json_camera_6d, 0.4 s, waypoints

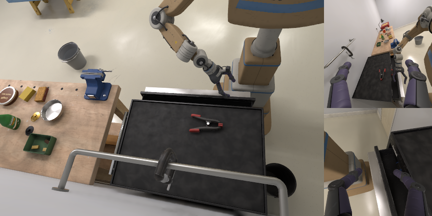R 345 -103 970, 74 51 43, -41 86 -31, 75, tips 0 -46 146, 0 46 146. L 417 -294 502, -87 29 39, 8 -70 71, 126, tips 0 75 146, 0 -74 147. Camera 1029, -20 -42 -89
{"right": {"position": [0.345, -0.103, 0.970], "rotation": [0.528, -0.048, -0.848, -0.414, 0.857, -0.306], "gripper": 0.075, "thumb": [0.000, -0.046, 0.146], "index": [0.000, 0.046, 0.146]}, "left": {"position": [0.417, -0.294, 0.502], "rotation": [-0.479, -0.653, -0.587, 0.080, -0.698, 0.712], "gripper": 0.126, "thumb": [0.000, 0.075, 0.146], "index": [0.000, -0.074, 0.147]}}

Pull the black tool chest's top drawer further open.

{"right": {"position": [0.359, -0.079, 1.034], "rotation": [0.528, -0.048, -0.848, -0.414, 0.857, -0.306], "gripper": 0.075, "thumb": [0.000, -0.046, 0.146], "index": [0.000, 0.046, 0.147]}, "left": {"position": [0.417, -0.294, 0.502], "rotation": [-0.478, -0.653, -0.587, 0.080, -0.698, 0.712], "gripper": 0.126, "thumb": [0.000, 0.075, 0.146], "index": [0.000, -0.074, 0.147]}}
